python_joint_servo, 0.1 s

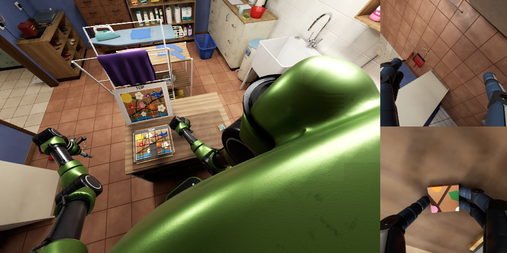R joints -1 1 81 -40 -79 -92, 475 -282 29, 0 0 -100, -17 99 0, 46, tips 0 -31 146, 12 32 147, -12 32 147. L joints 12 37 57 0 -105 0, 712 356 183, 47 10 -88, -86 -18 -48, 126, tips 0 75 145, 12 -74 147, -12 -74 147. Torso joints 798. Base. Head -37 61. Camera 86 -38 956, 38 -29 -88, -60 -80 0
right.servo_j([-0.020, 0.025, 1.413, -0.702, -1.374, -1.597])
right.gripper.move(0.046)
right.move_thumb(0.000, -0.031, 0.146)
right.move_index(0.012, 0.032, 0.147)
right.move_middle(-0.012, 0.032, 0.147)
left.servo_j([0.212, 0.640, 0.989, -0.001, -1.825, -0.006])
left.gripper.move(0.126)
left.move_thumb(0.000, 0.075, 0.145)
left.move_index(0.012, -0.074, 0.147)
left.move_middle(-0.012, -0.074, 0.147)
torso.move(0.798)
base.move(0.000, 0.000, 0.000)
head.move(-0.641, 1.069)

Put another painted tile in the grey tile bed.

right.servo_j([-0.019, 0.019, 1.443, -0.702, -1.393, -1.613])
right.gripper.move(0.031)
right.move_thumb(0.000, -0.030, 0.146)
right.move_index(0.012, 0.031, 0.147)
right.move_middle(-0.012, 0.031, 0.147)
head.move(-0.640, 1.068)
